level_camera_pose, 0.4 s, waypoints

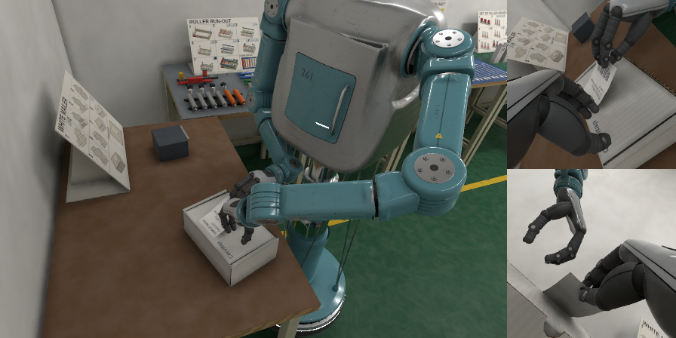R -3 637 654, -69 47 -55, -31 -88 -35, 0, tips 15 42 124, 20 53 125, 3 52 126. L 3 627 534, 0 100 1, 63 0 -78, 34, tips 15 -22 124, 21 -71 125, 5 -72 125. Base. Camera 766, 4 62 78, 100 -7 0
R499659414431547445469412465000t500500500i500500500m500500500 L501657384500600501563500422034t500500500i500500500m500500500 B500500500

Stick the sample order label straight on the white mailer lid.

R500665415431547445468412464000t499511496i500492497m500496498 L492660402i500501500 B499500500
